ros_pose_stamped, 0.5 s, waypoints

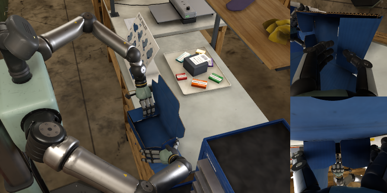R 538 -138 31, -3 87 -48, -100 -4 -1, 126, tips 0 -97 131, 23 102 129, 0 89 139, -23 97 134. L 547 45 101, 0 -43 -90, -1 90 -43, 24, tips 0 20 144, 23 -21 147, 0 -21 147, -23 -21 147. Base. Camera 157 -858 1225, 27 64 -72, 92 -40 -1
right_pose: {position: {x: 0.5384, y: -0.1378, z: 0.0306}, orientation: {x: -0.624, y: 0.594, z: 0.364, w: 0.354}}
right_gripper: {position: 0.1261}
right_thumb: {thumb_x: 0.0000, thumb_y: -0.0972, thumb_z: 0.1312}
right_index: {index_x: 0.0230, index_y: 0.1018, index_z: 0.1289}
right_middle: {middle_x: 0.0000, middle_y: 0.0894, middle_z: 0.1389}
right_ring: {ring_x: -0.0230, ring_y: 0.0974, ring_z: 0.1337}
left_pose: {position: {x: 0.5469, y: 0.0453, z: 0.1008}, orientation: {x: 0.006, y: -0.975, z: 0.222, w: 0.004}}
left_gripper: {position: 0.0237}
left_thumb: {thumb_x: 0.0000, thumb_y: 0.0202, thumb_z: 0.1441}
left_index: {index_x: 0.0230, index_y: -0.0208, index_z: 0.1468}
left_middle: {middle_x: 0.0000, middle_y: -0.0212, middle_z: 0.1469}
left_ring: {ring_x: -0.0230, ring_y: -0.0215, ring_z: 0.1466}
base: {forward: 0.0000, left: 0.0000, turn_left: 0.000}

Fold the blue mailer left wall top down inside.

right_pose: {position: {x: 0.5365, y: -0.1365, z: 0.0265}, orientation: {x: -0.620, y: 0.590, z: 0.374, w: 0.356}}
right_thumb: {thumb_x: 0.0000, thumb_y: -0.0932, thumb_z: 0.1343}
right_index: {index_x: 0.0230, index_y: 0.1022, index_z: 0.1290}
right_middle: {middle_x: 0.0000, middle_y: 0.0842, middle_z: 0.1423}
right_ring: {ring_x: -0.0230, ring_y: 0.0945, ring_z: 0.1359}
left_pose: {position: {x: 0.5518, y: 0.0648, z: 0.0920}, orientation: {x: 0.006, y: -1.000, z: -0.013, w: 0.002}}
left_gripper: {position: 0.0289}
left_thumb: {thumb_x: 0.0000, thumb_y: 0.0258, thumb_z: 0.1461}
left_index: {index_x: 0.0230, index_y: -0.0208, index_z: 0.1469}
left_middle: {middle_x: 0.0000, middle_y: -0.0213, middle_z: 0.1471}
left_ring: {ring_x: -0.0230, ring_y: -0.0219, ring_z: 0.1462}
base: {forward: -0.0001, left: 0.0001, turn_left: 0.001}
